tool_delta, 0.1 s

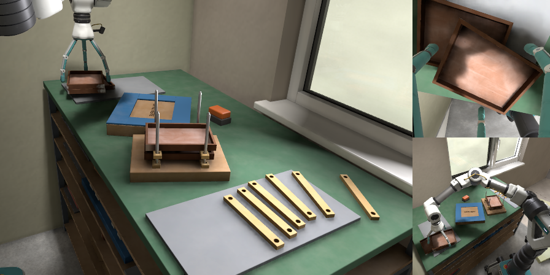R -438 427 1339, 0 100 0, 30 0 -96, 175, tips 0 -94 199, 82 48 200, -82 47 199. Base. Camera 1290, 4 44 90, 100 -8 0

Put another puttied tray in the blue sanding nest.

R500500503501500500499i500500500m500500500 B500500500
